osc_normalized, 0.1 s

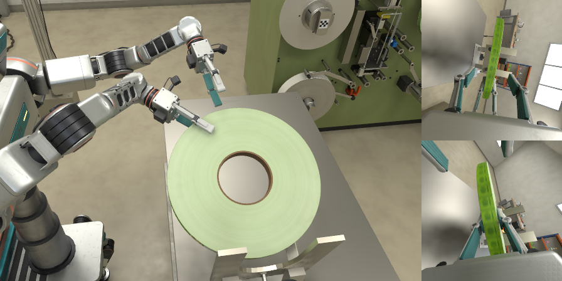R 690 -97 1298, 79 -55 -28, 2 -43 90, 30. L 742 12 1346, 24 -88 -41, -1 -43 90, 88. Camera 562 -918 2045, 12 71 -69, 99 -15 2

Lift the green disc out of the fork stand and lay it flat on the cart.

[-0.004, -0.002, -0.003, -0.011, -0.009, 0.002, 0.73, 0.000, 0.000, 0.000, 0.000, 0.000, 0.000, -0.22]
